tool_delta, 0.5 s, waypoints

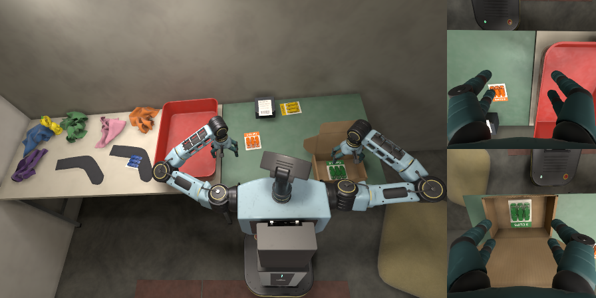R 393 1174 602, 0 100 0, -100 0 2, 93, tips 19 -55 131, 19 54 131, -19 54 131, -19 -54 131. L -160 1153 665, 0 100 0, -100 0 2, 93, tips 18 54 131, 19 -55 131, -19 -54 131, -19 54 131. Base. Camera 1390, -13 85 51, 99 15 0

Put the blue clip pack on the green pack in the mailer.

R500500500500500500501t500500500i500500500m500500500r500500500 L500500500500500500501t500501500i500500500m500499500r500500500 B483653499
